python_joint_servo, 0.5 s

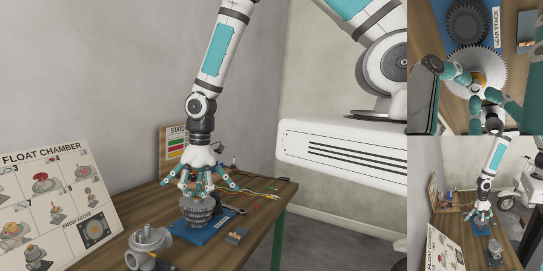R joints -28 35 125 1 20 -110, 422 192 107, -1 0 -100, -72 69 1, 27, tips 0 -21 133, 111 -36 131, 13 17 133, -13 18 133, -110 -35 132. Torso joints 855. Base. Camera -99 594 400, 77 -61 -18, -62 -79 4
arm.servo_j([-0.482, 0.618, 2.181, 0.018, 0.345, -1.916])
arm.gripper.move(0.027)
arm.move_thumb(0.000, -0.021, 0.133)
arm.move_index(0.111, -0.036, 0.131)
arm.move_middle(0.013, 0.017, 0.133)
arm.move_ring(-0.013, 0.018, 0.133)
arm.move_little(-0.110, -0.035, 0.132)
torso.move(0.855)
base.move(0.000, 0.000, 0.000)

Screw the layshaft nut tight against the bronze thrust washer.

arm.servo_j([-0.483, 0.617, 2.185, 0.004, 0.339, -2.900])
arm.gripper.move(0.016)
arm.move_thumb(0.000, -0.016, 0.133)
arm.move_index(0.113, -0.037, 0.129)
arm.move_middle(0.010, 0.013, 0.133)
arm.move_ring(-0.010, 0.014, 0.133)
arm.move_little(-0.113, -0.037, 0.129)
